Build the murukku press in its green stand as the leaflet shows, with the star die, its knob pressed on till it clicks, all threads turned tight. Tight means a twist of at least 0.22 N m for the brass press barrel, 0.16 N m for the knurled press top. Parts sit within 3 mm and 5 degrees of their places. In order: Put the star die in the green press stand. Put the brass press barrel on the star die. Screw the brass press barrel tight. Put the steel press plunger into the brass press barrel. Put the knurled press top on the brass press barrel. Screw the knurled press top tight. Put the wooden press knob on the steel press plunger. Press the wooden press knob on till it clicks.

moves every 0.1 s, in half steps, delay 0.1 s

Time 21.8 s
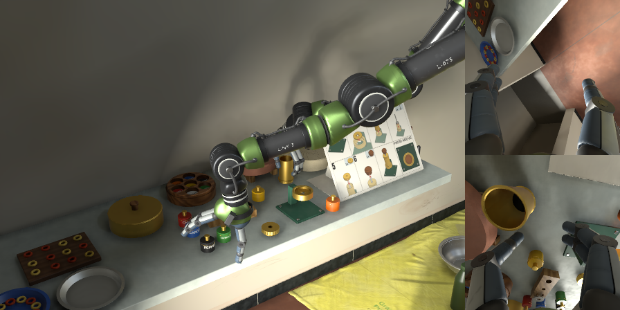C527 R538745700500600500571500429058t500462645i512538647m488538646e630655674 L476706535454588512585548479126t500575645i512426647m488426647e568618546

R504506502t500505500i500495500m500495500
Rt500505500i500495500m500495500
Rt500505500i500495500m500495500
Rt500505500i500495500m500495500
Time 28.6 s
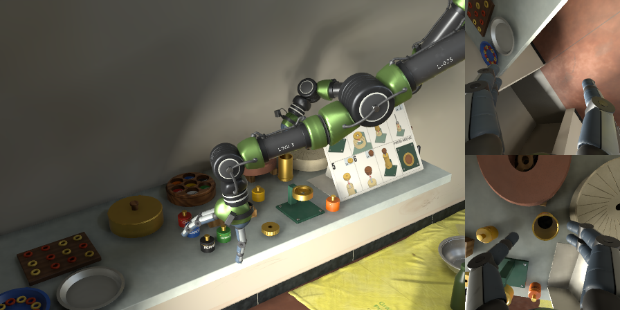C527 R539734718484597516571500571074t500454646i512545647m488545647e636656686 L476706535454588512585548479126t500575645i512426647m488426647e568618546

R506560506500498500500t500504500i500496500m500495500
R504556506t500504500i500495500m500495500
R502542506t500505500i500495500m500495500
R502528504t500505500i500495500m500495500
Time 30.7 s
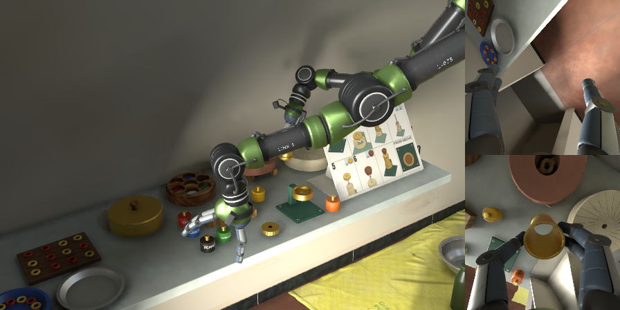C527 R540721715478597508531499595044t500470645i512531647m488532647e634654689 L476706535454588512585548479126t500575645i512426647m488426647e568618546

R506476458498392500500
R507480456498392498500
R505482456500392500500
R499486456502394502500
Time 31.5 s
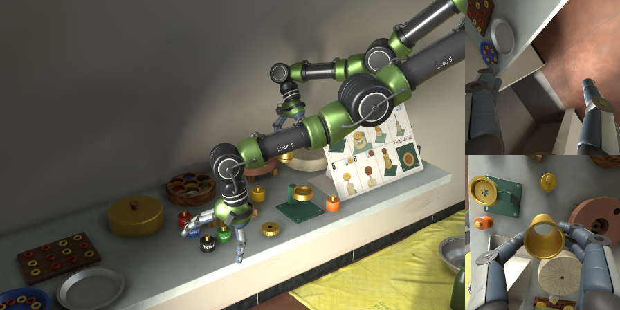C527 R537717700482597484416493555044t500470645i512531647m488532647e612638690 L476706535454588512585548479126t500575645i512426647m488426647e568618546

R495490454508396504500
R503490450506394500500
R509488448506394498500
R513484445506394498500
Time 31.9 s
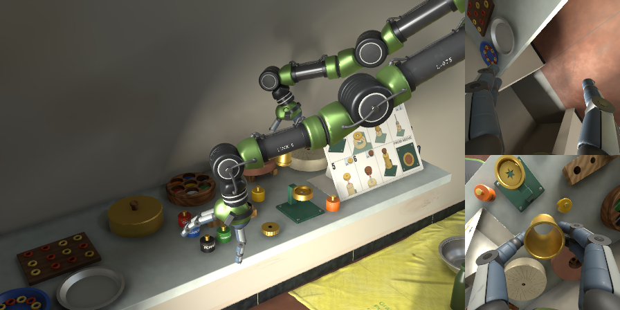C527 R536716691492598480401491493044t500470645i512531647m488532647e604630683 L476706535454588512585548479126t500575645i512426647m488426647e568618546

R517482443506394496500
R523480443504394492500
R528480442505396490500
R534478440505396488500
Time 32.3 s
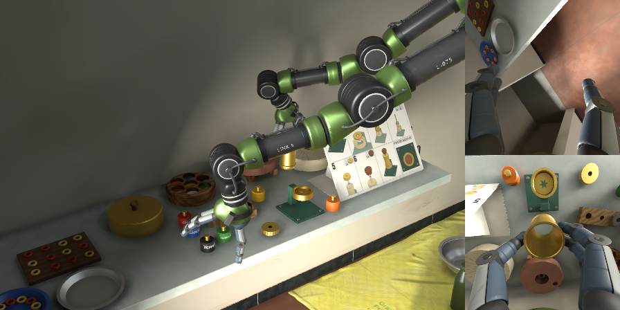C527 R539713681509598483425495434044t500470645i512531647m488532647e606635672 L476706535454588512585548479126t500575645i512426647m488426647e568618546

R534476436505396488500
R528478438503394490500
R520482439502394494500
R513488443500394498500
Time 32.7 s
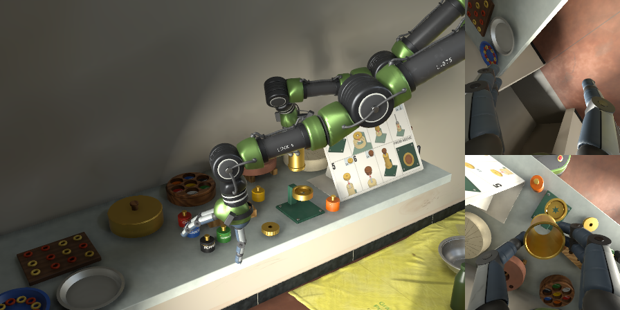C527 R544709670522598496480500402044t500470645i512531647m488532647e615644662 L476706535454588512585548479126t500575645i512426647m488426647e568618546

R511492445500394500500
R511498451500396500500
R511504455500396500500
R510512461500394500500
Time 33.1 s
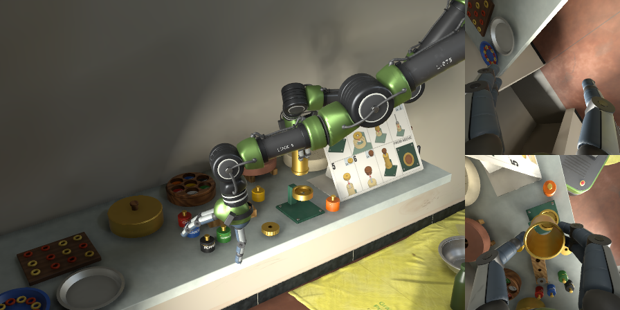C527 R545709661520597510544500410044t500470645i512531647m488532647e627653656 L476706535454588512585548479126t500575645i512426647m488426647e568618546

R510520467500394500500t500525492i500476493m500476493
R508528474500398502500
R507534482500404502500
R507532490500420502500
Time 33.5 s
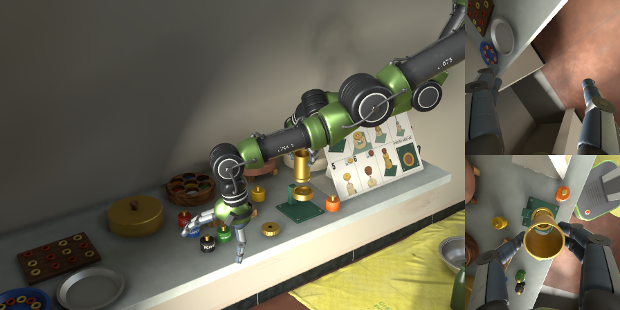C527 R546713655510597520589500453044t500470645i512531647m488532647e641660657 L476706535454588512585548479126t500575645i512426647m488426647e568618546

R506528496500440500500
R504516500498466500500
hold
hold
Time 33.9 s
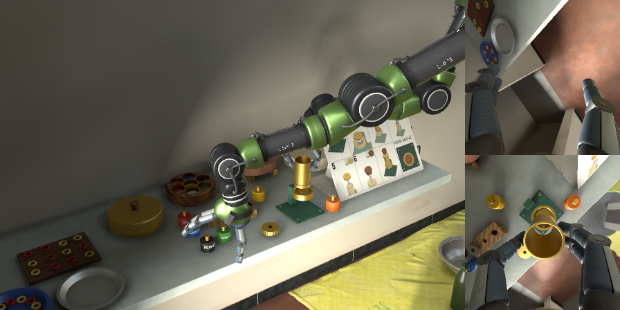C527 R546717655505597522598500479044t500470645i512531647m488532647e646662659 L476706535454588512585548479126t500575645i512426647m488426647e568618546

hold
R504502504500498500500
R507510512498486500500
R511522523494474498500
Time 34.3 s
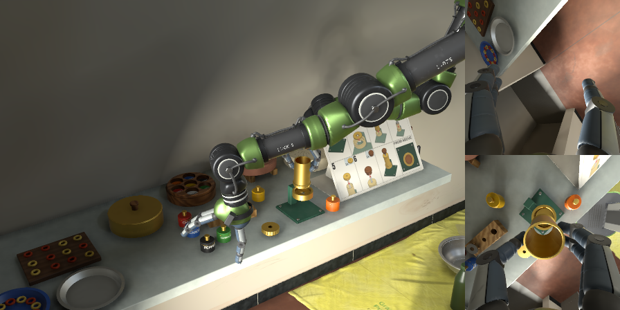C527 R546718655504597522598500482044t500470645i512531647m488532647e647662659 L476706535454588512585548479126t500575645i512426647m488426647e568618546

R511526525494472498500
R509522521494480500500
R505520512498488500500
R504518508
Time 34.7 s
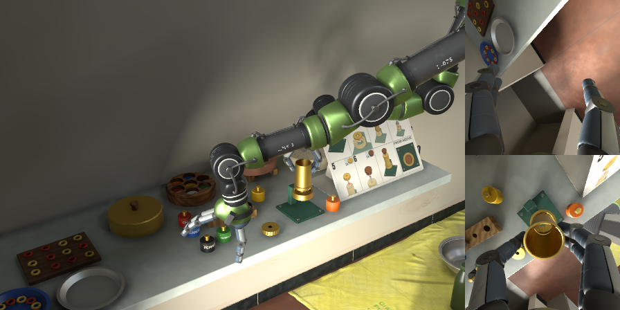C527 R547722659502598519600498495044t500470645i512531647m488532647e650664662 L476706535454588512585548478126t500575645i512426647m488426647e568618546

R504518504
R504518502
hold
hold
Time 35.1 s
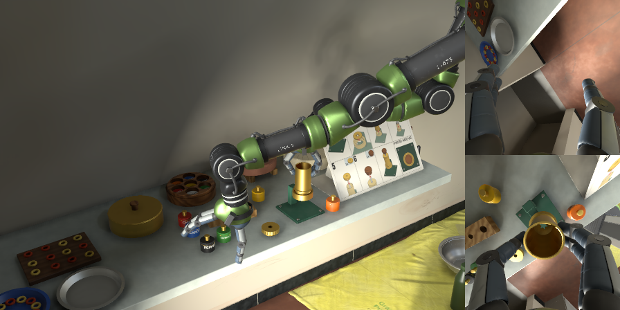C527 R547725659502598520600498496044t500470645i512531647m488532647e650664662 L476706535454588512585548479126t500575645i512426647m488426647e568618546

hold
hold
hold
R502502502500528500500t500536484i500468488m500468488
R502502502500558500500t500538482i500466487m500465487
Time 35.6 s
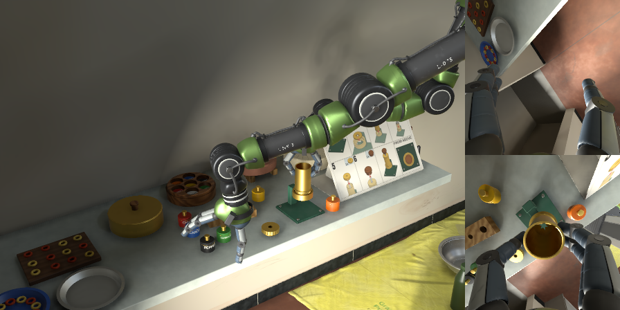C527 R547725659503598520600498496044t500470645i512531647m488532647e649663661 L476706535454588512585548479126t500575645i512426647m488426647e568618546

R502502502500594500500t500539482i500466487
R504502504500616500500m500465487
R504502504500630502500
R504502504500636502500
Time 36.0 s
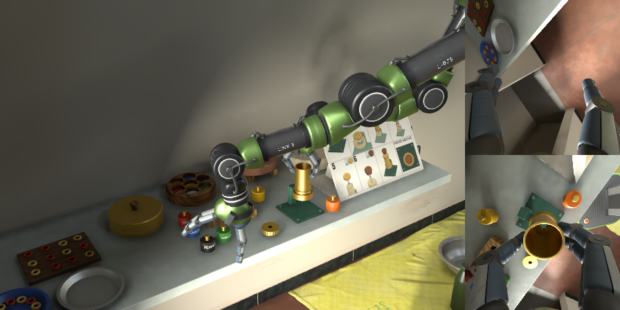C527 R547726660513598514582498443044t500470645i512531646m488531646e638659658 L476706535454588512585548479126t500575645i512426647m488426647e568618546

R504502504500638500500
R506502504500638500500
R506502504500636498500
R506502502500636498500
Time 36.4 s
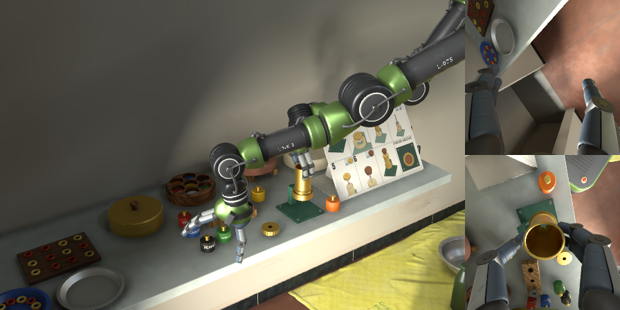C527 R547726660518598500513498401044t500470645i512531646m488531646e621649657 L476706535454588512585548478126t500575645i512426647m488426647e568618546

R506500502500636498500
R508500502500634498500
R508500502500618500500
R506500502498596500500
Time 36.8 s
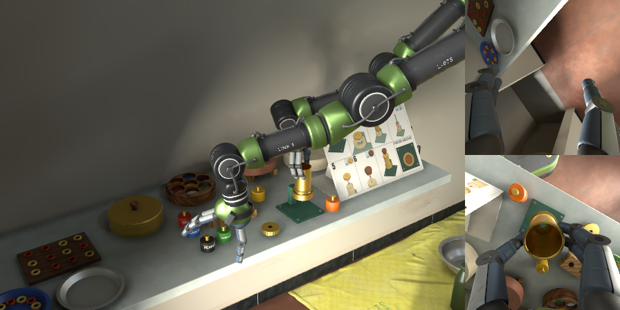C527 R548726660513598487436498423044t500470645i512530646m488531646e611640661 L476706535454588512585548479126t500575645i512426647m488426647e568618546

R506500502498560500500
hold
hold
R504500500
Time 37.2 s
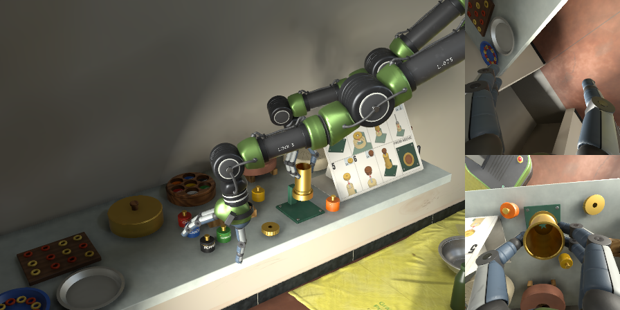C527 R548726660508598483414498449044t500470645i512530646m488531646e610640664 L476706535454588512585548479126t500575645i512426647m488426647e568618546

hold
R504502500t500530488i500474491m500473491
Rt500511497i500491498m500490498
R504502500500496502500t500499500i500501500m500501500
R504504502499474512500t500498500i500502500m500502500
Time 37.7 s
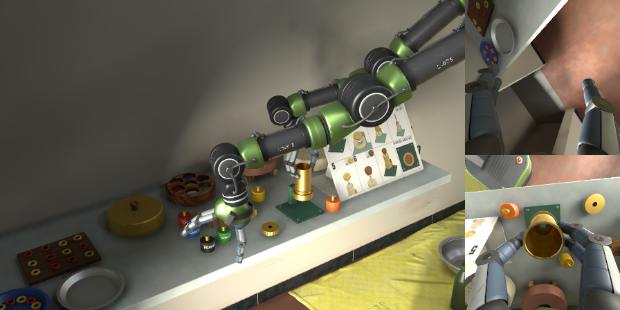C527 R548726660508598483414498449045t500469645i512531646m488531646e610639664 L476706535454588512585548479126t500575645i512426647m488426647e568618546

R506502502499448524500t500498500i500503500m500503500
R508502502494416534500t500497500i500504500m500504500
R508500502490392535500t500492500i500509500m500508500
R506500504486378531500t500491500i500507500
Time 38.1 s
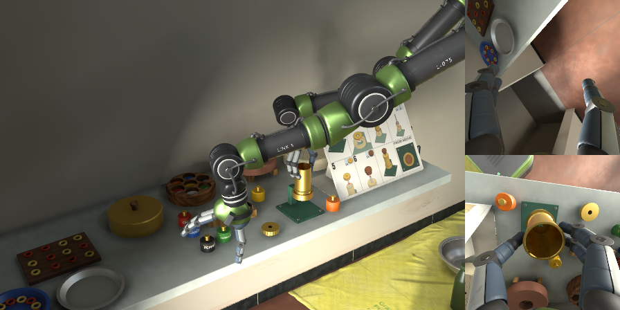C527 R548726660500598482438486423053t500465645i512534646m488535646e624652662 L476706535454588512585548479126t500575645i512426647m488426647e568618546

R502500506484374525500t500494500
R498502504489372515500m500502500
R498502502494370508500
R498502500498370504500
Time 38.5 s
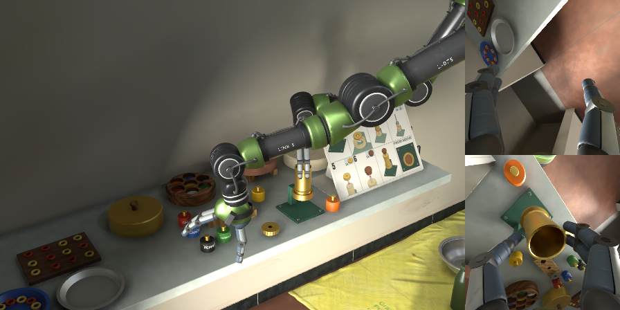C527 R547726660504597474511474404065t500458645i512540646m488540646e634657663 L476706535454588512585548479126t500575645i512426647m488426647e568618546

R500502500500370502500
R500500498500370502500
R500500498500372502500
R500500498500388502500
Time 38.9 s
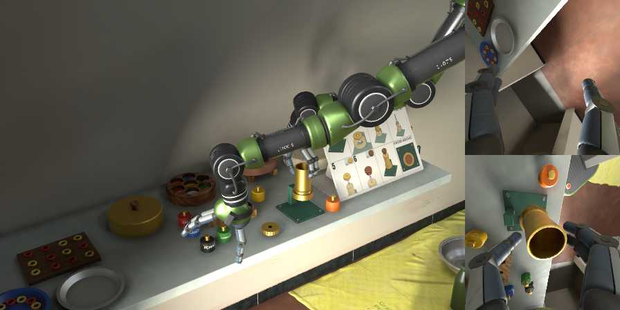C527 R547726659521596484577474442065t500458645i512540646m488540646e636658664 L476706535454588512585548479126t500575645i512426647m488426647e568618546

R500500500500410502500
R502500500500444500500
hold
hold
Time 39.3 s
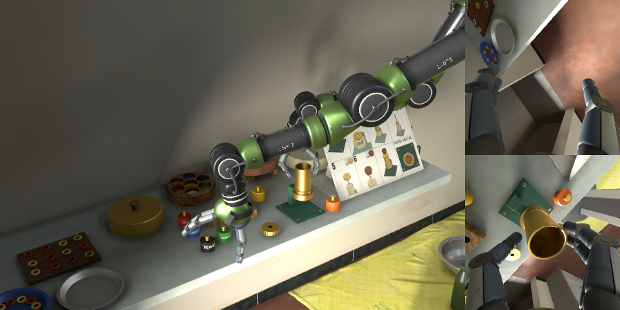C527 R547726659526597496596474486065t500458645i512540646m488540646e636658664 L476706535454588512585548479126t500575645i512426647m488426647e568618546

hold
hold
Rt500509500i500492500m500492500
Rt500505500i500496500m500496500
Rt500518497i500486498m500486498
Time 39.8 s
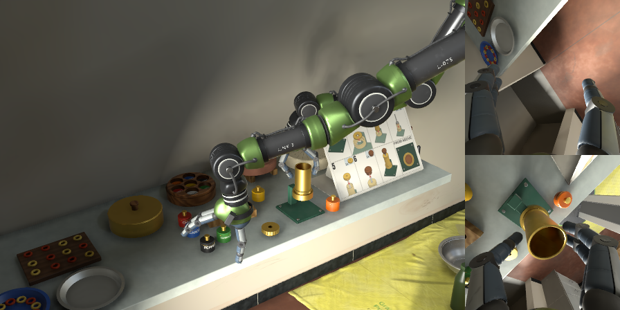C527 R547726659526597496596474487056t500463645i512536646m488536647e636659664 L476706535454588512585548479126t500575645i512426647m488426647e568618546

R502502502500506500500t500505500i500495500m500495500
R504502504500528500500t500500501i500496500m500495500
R504500504500556500500t500511498i500491499m500491499
R506500506500590500500t500528491i500478495m500478495
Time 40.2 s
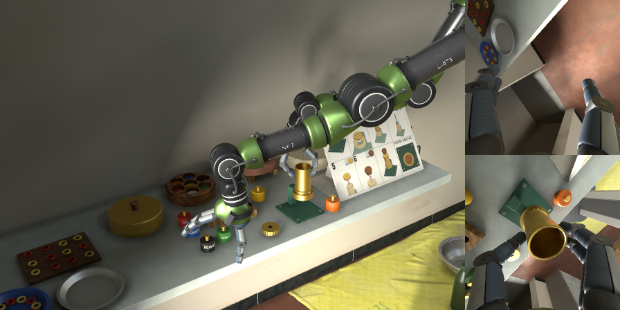C527 R547726659525596493593474473049t500466645i512532646m488532646e636658664 L476706535454588512585548479126t500575645i512426647m488426647e568618546

R506500506500614500500t500542481i500469490m500469490
R506500506500630500500t500540482
R508500504502636500500t500538484
R510500503502638500500t500534487i500473492m500472492
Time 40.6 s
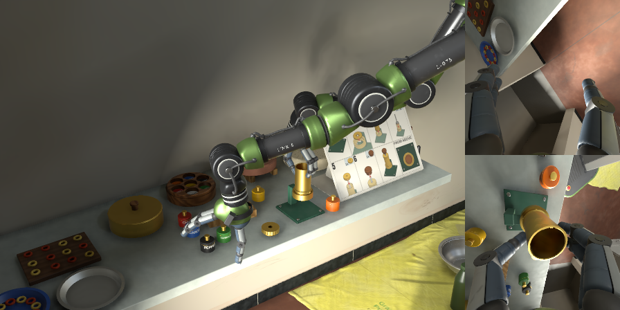C527 R547726660513596477550474418045t500469644i512531646m488531646e636658664 L476706535454588512585548479126t500575645i512426647m488426647e568618546

R510500503500636500500t500532488i500474492m500474492
R510500501500636500500t500531489i500476493m500475493
R510500501500636500500t500530490m500476493
R508500498500636500500i500477493
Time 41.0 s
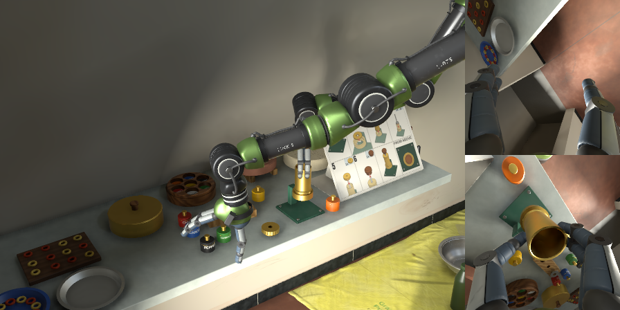C527 R548726660492597475472474407046t500468644i512531646m488531646e634658663 L476706535454588512585548479126t500575645i512426647m488426647e568618546

R508500498498636500500t500529490
R508500496498636500500
R506500496498636500500i500477494m500477494
R504500496498636500500
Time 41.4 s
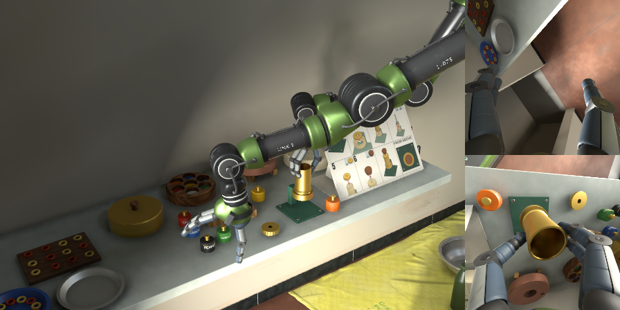C527 R548726660476596489413473459046t500468644i512531646m488531646e633657664 L476706535454588512585548479126t500575645i512426647m488426647e568618546

R504500496498636500500
R502500496498636500500t500529491
R502500496500636500500
R500500496500636500500
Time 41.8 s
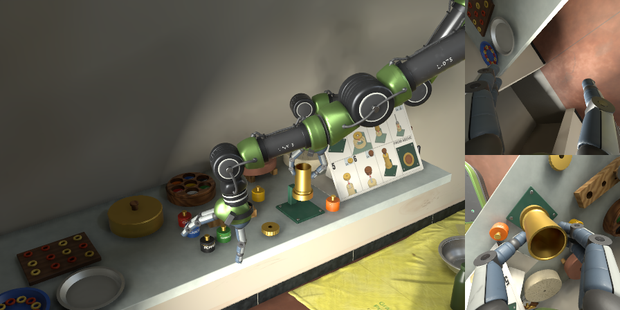C527 R548726659476596510411474537046t500468644i512531646m488532646e633657664 L476706535454588512585548479126t500575645i512426647m488426647e568618546

R500500496498636500500
R498500498498638502500t500528491i500478494
R498500498498638502500
R498500500500636502500t500527492m500478494
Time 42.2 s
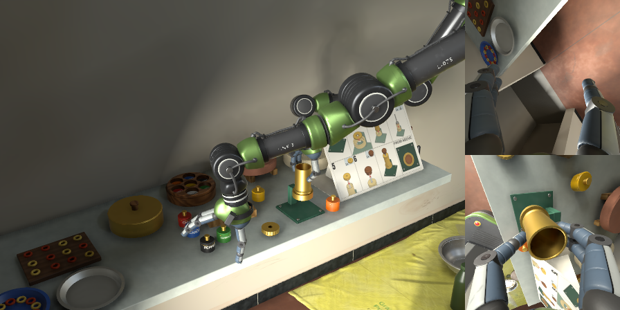C527 R548726659491596525468474591046t500468644i512531646m488532647e634657664 L476706535454588512585548479126t500575645i512426647m488426647e568618546

R498500502500636500500
R498500502500636500500
R498500504500636502500
R500500504500636502500
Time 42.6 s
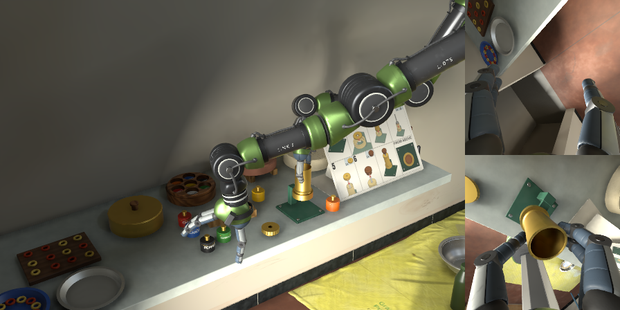C527 R547727659513596523546474585046t500468644i512531646m488532647e635658665 L476706535454588512585548479126t500575645i512426647m488426647e568618546

R500500506500632502500
R500500504500616502500t500526492i500479494m500479494
R502500504500594500500
R502500502500558500500
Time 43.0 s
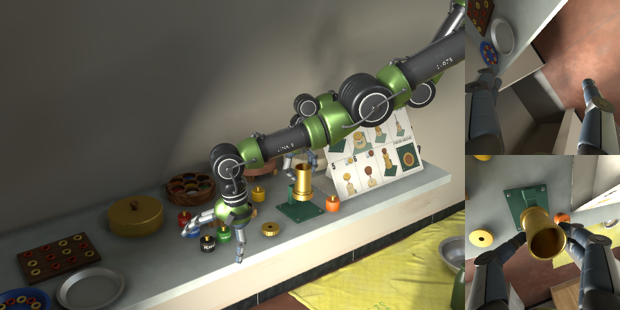C527 R547727659524597508591474533046t500468644i512531646m488532647e636659664 L476706535454588512585548479126t500575645i512426647m488426647e568618546

R502500502500528500500
hold
hold
hold
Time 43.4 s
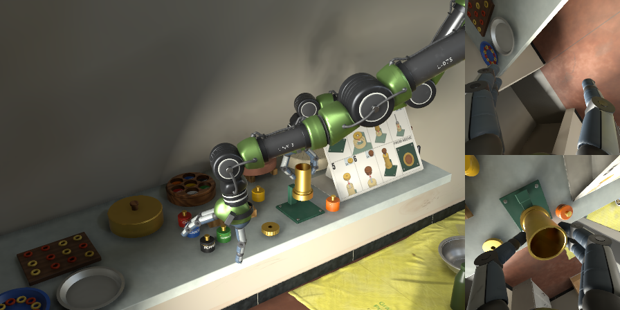C527 R547727659525597505594474521046t500468644i512531646m488532646e636659664 L476706535454588512585548479126t500575645i512426647m488426647e568618546

Rt500513497i500489498m500489498
R504500500500496500500t500499500i500499500m500499500
R504500498500472500500t500499500i500501500m500501500
R504500498500444500500t500498500i500502500m500503500
R504500496500410500500t500497500i500503500m500504500
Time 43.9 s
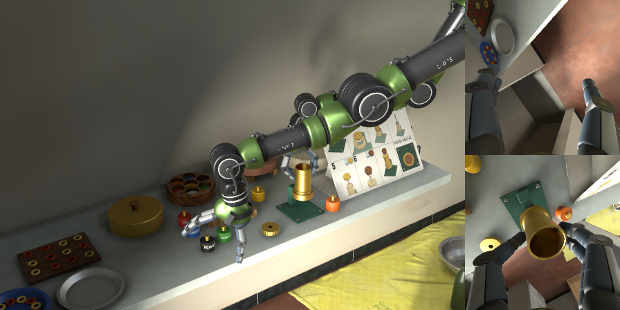C527 R547726659524597509590474535051t500466645i512534647m488534647e636659664 L476706535454588512585548479126t500575645i512426647m488426647e568618546

R506500498500384500500t500493500i500507500m500508500
R508502498500370500500t500492501i500508500
R508502498500364500500t500495501i500506500
R508502498500364500500i500502500m500502500
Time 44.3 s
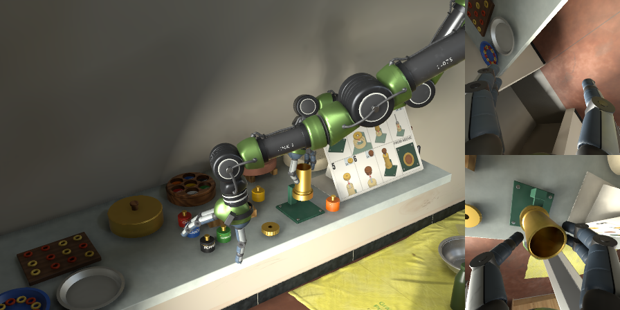C527 R548727659512596524543473586065t500458645i512541647m488541647e636658664 L476706535454588512585548479126t500575645i512426647m488426647e568618546

R508500498498364500500
R508500500498364500500
R506500502500364500500
R506500504500364500500
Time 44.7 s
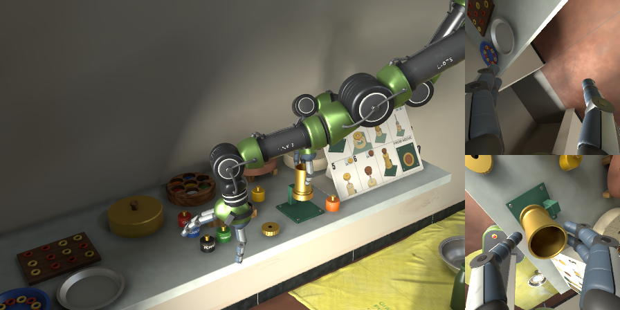C527 R548726659490596525465473590065t500458645i512541647m488541647e634658665 L476706535454588512585548479126t500575645i512426647m488426647e568618546

R508500504500364498500
R508502506500364498500
R506502506500364498500
R504500506500364500500
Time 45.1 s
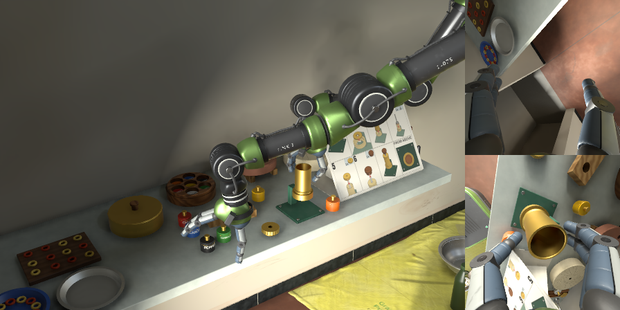C527 R548727659475596509410473534065t500458645i512541647m488541647e633657664 L476706535454588512585548479126t500575645i512426647m488426647e568618546

R504500506500364500500
R502500506500364500500
R502500506500364498500
R500500506502364498500
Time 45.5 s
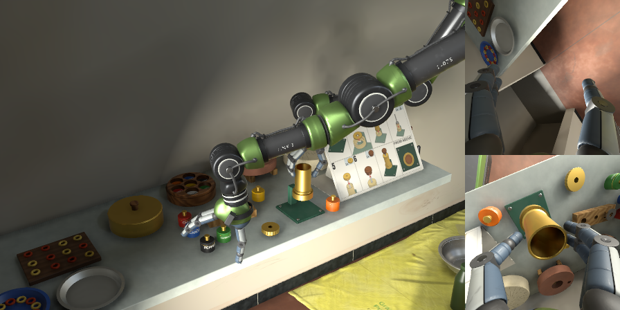C527 R548727660476596488414473456065t500458645i512541647m488541647e633657664 L476706535454588512585548479126t500575645i512426647m488426647e568618546

R500500504502362500500
R500500504500362500500
R500500502500364500500
R498502502502364500500
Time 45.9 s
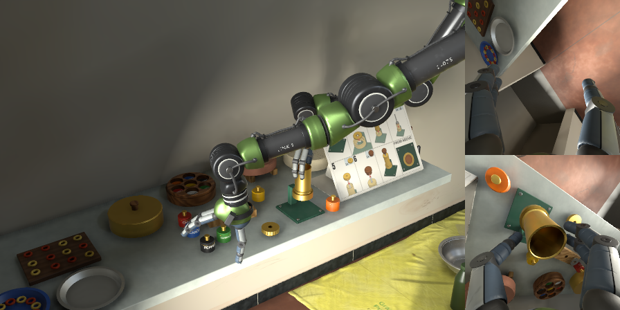C527 R547726660493596474476473407065t500458645i512541647m488541647e634657664 L476706535454588512585548479126t500575645i512426647m488426647e568618546

R498502500502364500500
R498502500502364500500
R500500500500364500500
R500500498500364502500
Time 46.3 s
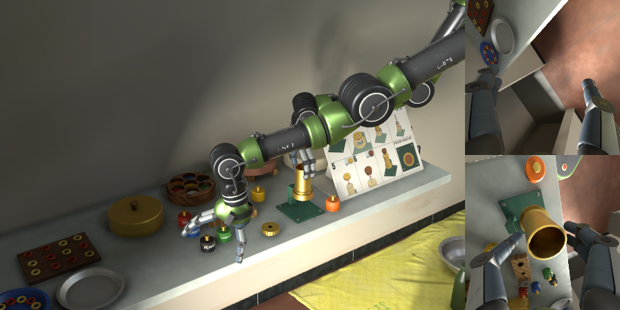C527 R547727660515596478553474420065t500458645i512541647m488541647e635658663 L476706535454588512585548479126t500575645i512426647m488426647e568618546

R500500498500368502500
R500500498500384502500
R500500500500406502500
R502500502500442502500
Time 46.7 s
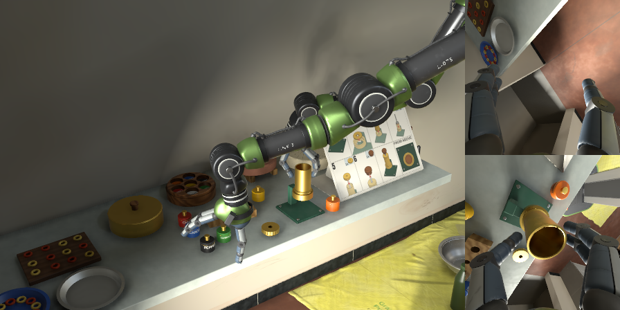C527 R547726659525597494593474476065t500458645i512541647m488541647e636658664 L476706535454588512585548479126t500575645i512426647m488426647e568618546

R502500502500472500500
hold
hold
R504502502
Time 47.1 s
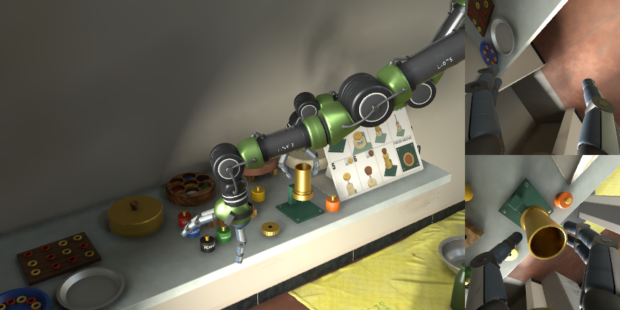C527 R547727659526597497596474487065t500458645i512541647m488541647e636658664 L476706535454588512585548479126t500575645i512426647m488426647e568618546

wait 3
R504502502
hold
hold
Rt500508500i500492500m500492500
Rt500504500i500497500m500497500
Rt500518497i500486498m500486498
R504500502500506500500t500505500i500495500m500495500
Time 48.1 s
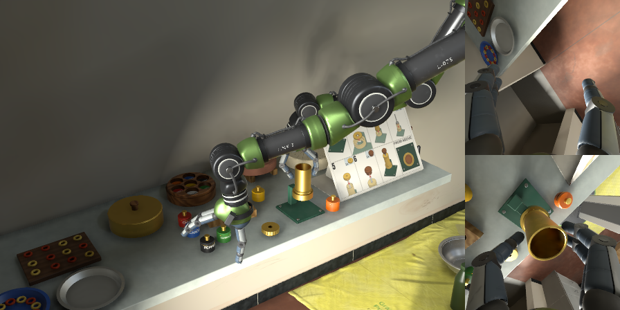C527 R547727659526597497596474487056t500463645i512537647m488537647e636658664 L476706535454588512585548479126t500575645i512426647m488426647e568618546

R504500502500528500500t500501500i500495500m500495500
R506500504500556500500t500511498i500492499m500492499
R506502504500590500500t500528491i500480495m500479495
R506502506500616500500t500541481i500469490m500469490
